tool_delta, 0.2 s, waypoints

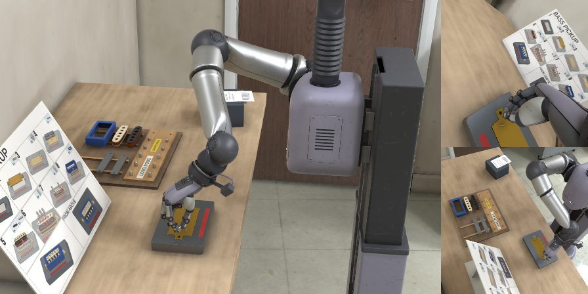R -86 901 1360, -1 100 1, -98 0 -17, 3, tips 12 31 105, 20 47 106, 5 47 105, -8 36 47. Base. Camera 1809, 0 46 89, 100 -1 0

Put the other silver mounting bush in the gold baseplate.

R501500507500500500497t501510497i499494499m500496499r500499501 B500500500
